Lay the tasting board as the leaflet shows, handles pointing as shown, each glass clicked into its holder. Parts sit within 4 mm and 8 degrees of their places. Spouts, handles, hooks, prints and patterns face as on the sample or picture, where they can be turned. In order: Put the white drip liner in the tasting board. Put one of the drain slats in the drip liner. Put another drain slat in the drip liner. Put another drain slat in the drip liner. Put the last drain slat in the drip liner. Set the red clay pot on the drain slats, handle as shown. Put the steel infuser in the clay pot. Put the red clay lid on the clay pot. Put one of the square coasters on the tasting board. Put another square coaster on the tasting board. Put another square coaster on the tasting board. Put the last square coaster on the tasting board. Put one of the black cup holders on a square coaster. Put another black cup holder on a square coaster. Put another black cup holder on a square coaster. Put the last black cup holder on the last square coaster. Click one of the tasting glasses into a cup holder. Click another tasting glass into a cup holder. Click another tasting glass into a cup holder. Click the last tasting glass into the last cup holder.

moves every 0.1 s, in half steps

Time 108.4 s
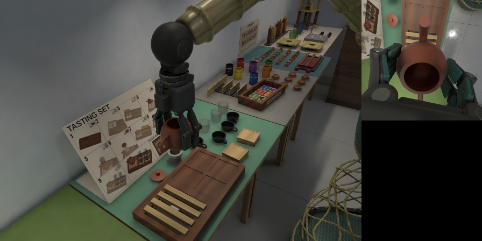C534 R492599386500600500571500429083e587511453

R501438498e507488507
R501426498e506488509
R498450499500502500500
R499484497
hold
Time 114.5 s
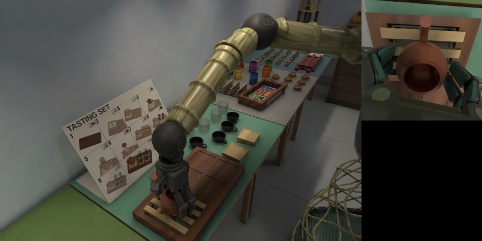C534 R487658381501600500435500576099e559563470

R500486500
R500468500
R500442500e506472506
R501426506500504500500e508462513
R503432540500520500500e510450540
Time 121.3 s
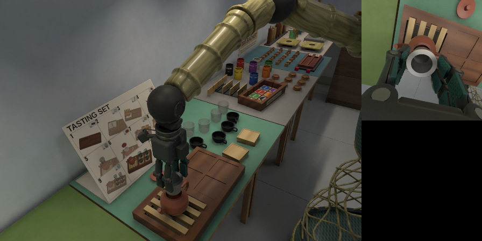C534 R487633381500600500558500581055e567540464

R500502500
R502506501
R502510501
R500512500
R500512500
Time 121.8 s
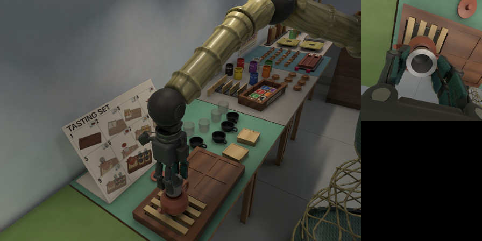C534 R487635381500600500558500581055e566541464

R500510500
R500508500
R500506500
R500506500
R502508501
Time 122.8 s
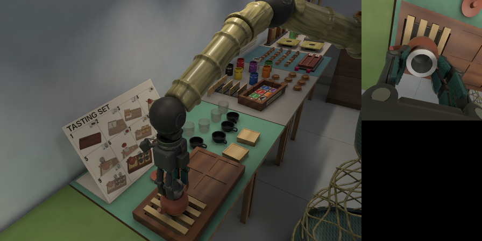C534 R487641381500600500558500581055e565543463

R500508500
R500508500
R500510500
R500510500e497510505
R500510500
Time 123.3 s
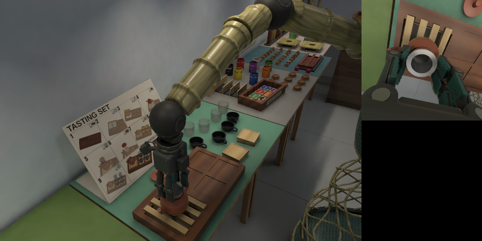C534 R487643381500600500558500581055e565545463

R502510501
R500510500
hold
hold
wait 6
R500500500500500500512
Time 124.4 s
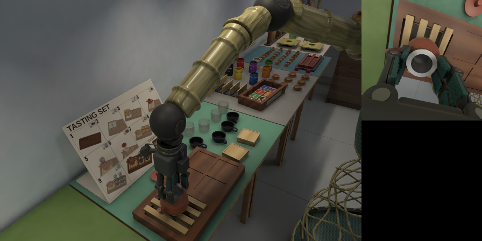C534 R487645381500600500558500581055e564546463

hold
hold
hold
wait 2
R502484501
R500470504
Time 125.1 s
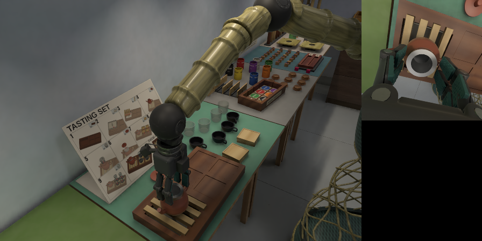C534 R487644381500600500558500581067e565546463

R488462530
R474468559500500500461
R461486587e495496559
R456508600e490512567
R454524608e488520566
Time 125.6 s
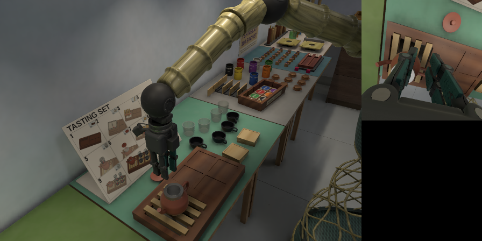C534 R479639398500600500558500581028e564543474

R453534610e489524562
R456544600e489532555
R461552589e487540546
R472560565
R482562543
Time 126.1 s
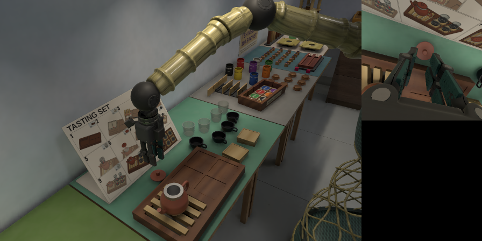C534 R468651423500600500558500581028e561553488

R492550519
R497532505
R500514500
hold
hold
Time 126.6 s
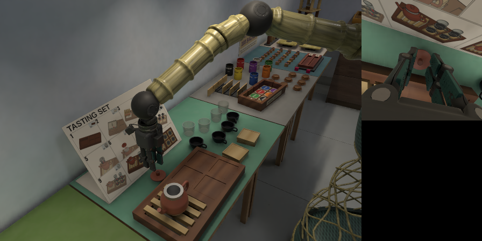C534 R467659426500600500558500581028e559557488

R501500498
R501504498
R502518501
R502532501500498500500
R502538501
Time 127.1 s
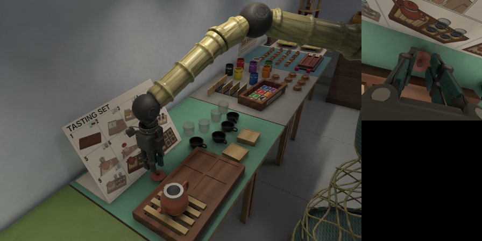C534 R467663426500600500558500582028e559559488

R500536500
R501524498e496518502
R501512498
hold
hold
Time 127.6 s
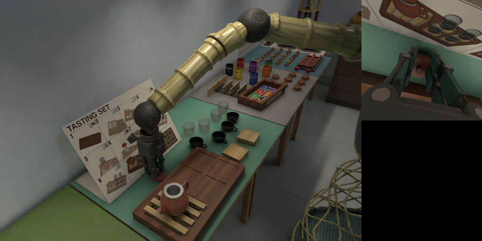C534 R467668426500600500557500582028e558562488

R500500500500500500482
hold
hold
hold
hold
hold
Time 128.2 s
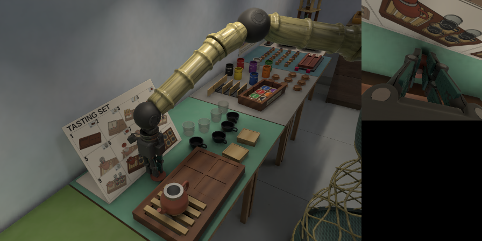C534 R467669426500600500557500582013e558562488

R501482498500500500496
R502462497500500500504
R505434489
R510416478e514452497
R519404453e515448484
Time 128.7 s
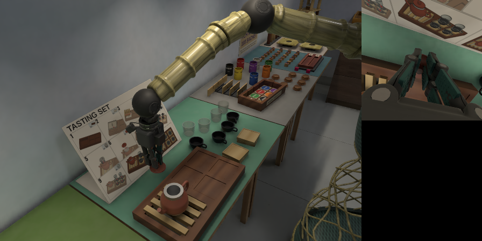C534 R469653422500600500557500582013e560554488

R527408429e518448469
R535418406e517452452
R540432395e516460442
R542444391e514470438
R540454397500502500500e514476438
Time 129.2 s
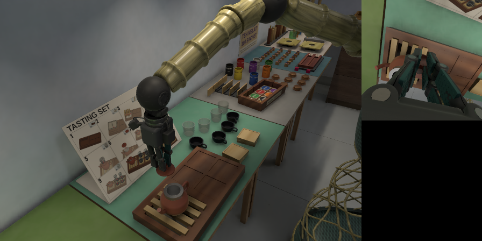C534 R478635399500600500557500582013e564543475

R535478409e510490444
R527500429
R516516458
R506520483
R503514495
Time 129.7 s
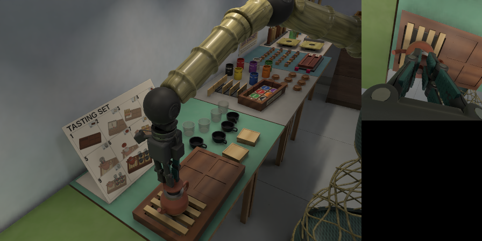C534 R484635383500600500558500581013e566542464

R500508500
R500504500
hold
hold
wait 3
R501498503
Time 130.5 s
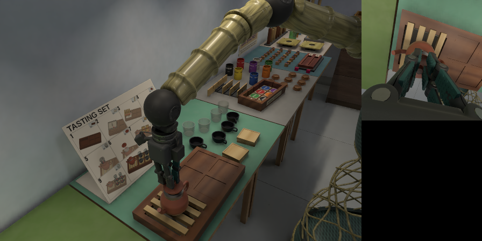C534 R484636383500600500558500581013e565543464

hold
hold
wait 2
R501504498
R500508500
R498510499
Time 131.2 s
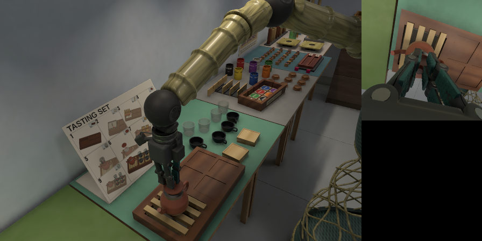C534 R484637383500600500558500581013e565543464

R500510500
R501510498
R500510500
R500510500
R500508500
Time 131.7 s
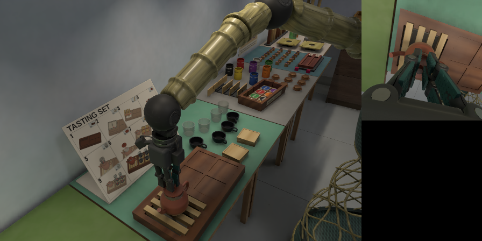C534 R484640383500600500558500581013e565544463

R501504498
hold
R500502500
hold
R500502500500500500513
hold
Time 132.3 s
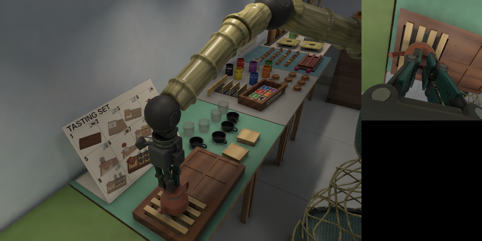C534 R484640383500600500558500581013e565545463

hold
hold
R502496501
R502484501
R504470505
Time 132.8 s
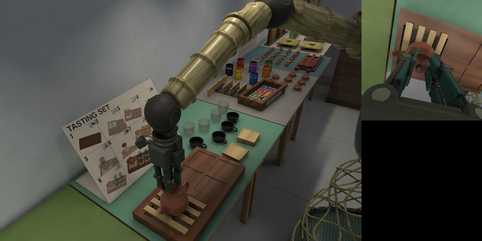C534 R484639383500600500558500581026e565544464

R521462523e510464535
R542462546500500500540e516444563
R563480569500502500540e525432583
R577500580498504499540e529432588
R584518588499504497540e531440589
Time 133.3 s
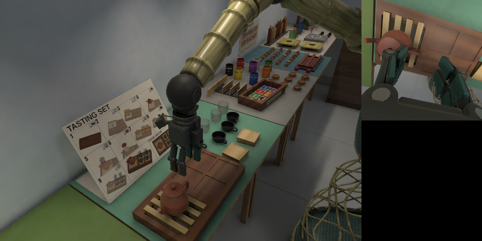C534 R498634399499600499559501580075e570529480

R586522591501504498527e532448587
R586526591501504498500e532454583
R586528591501504498500e534458579
R584528590501504498500e536460573
R586528591501504498500e538464570
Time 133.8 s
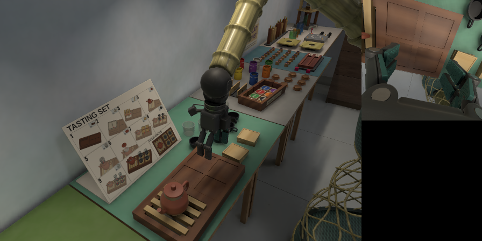C534 R521641423499600500562501578089e579516501

R586530591499504497500e539468565
R583534589499504497500e536474559
R577540583501504498500e530480550
R569548573e518490538
R552558555501502498500e504502519
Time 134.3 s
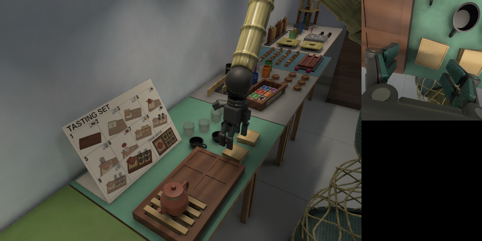C534 R542652445499600499564501576089e588509517

R534562536e490514501
R516550515e485516490
R507532504e486514489
R502514501
hold
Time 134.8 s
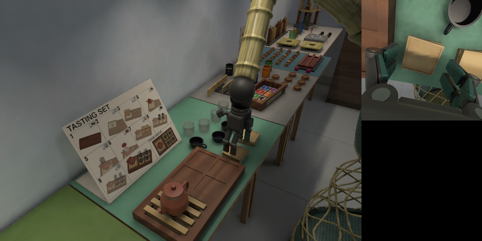C534 R545662449500600500565500576090e586513516

hold
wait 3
R499500497
hold
hold
hold
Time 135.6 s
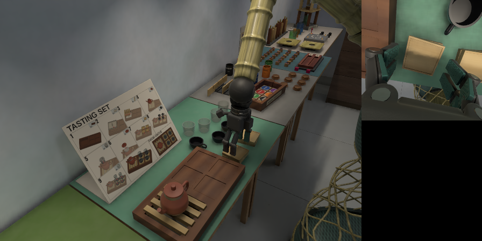C534 R545662449500600500565500576089e585513515

R499514502
R499528502
R499532502
R500526500
R503516499e490510493
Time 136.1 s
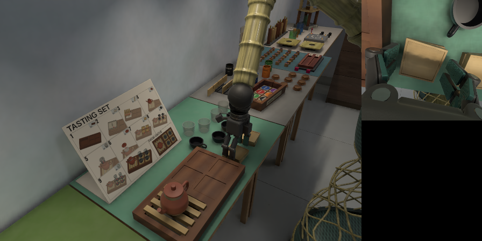C534 R544668449500600500565500576090e583515513

R502510501e494508498
Re497504501
hold
R501498498500500500482
hold
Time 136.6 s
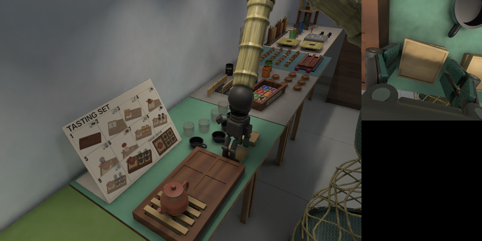C534 R545669449500600500565500576089e582516513

hold
hold
hold
R500500500500500500494
hold
hold
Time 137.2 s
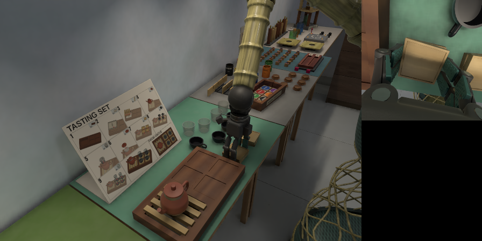C534 R545669449500600500565500576075e582516513

R500486500
R498470499
R497444498e525476521
R493424493e532470528
R481408485e535470527
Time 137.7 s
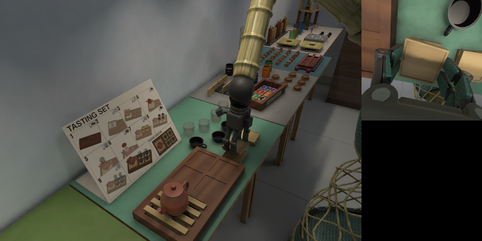C534 R544660449500600500565500576075e587511517

R468406477e529476518
R447412464501498498500e511490502
R430426450500496500500e491502485
R414446437500494500500e472518465
R406466432500494500500e459532452
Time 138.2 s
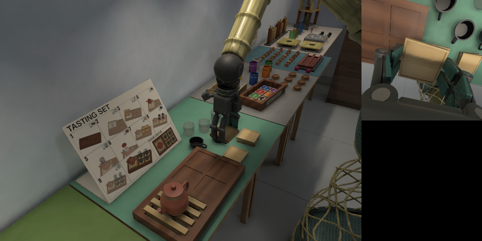C534 R531638439500600500563500577075e588509515

R404486431500494500500e451542442
R401500431501494503500e449548439
R406524435501494503500
R416546438
R435572453499496502500e452570445
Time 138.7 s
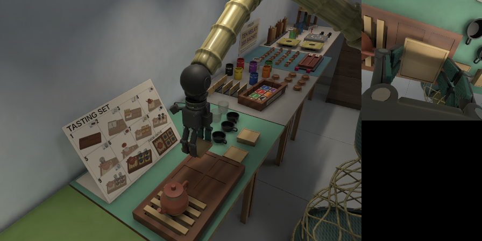C534 R506637421501600501559499581075e574524498

R454586468e458570461
R475584484e470558473
R491570492e480540483
R498550496e488526492
R500532500
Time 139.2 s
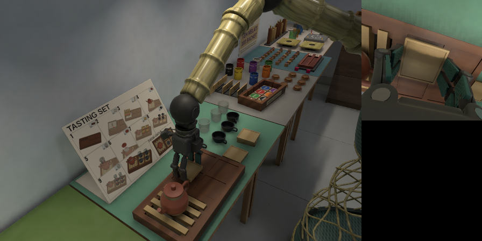C534 R497658415501600500558499582075e566538491

R500518500
R500508500
hold
R503502499
hold
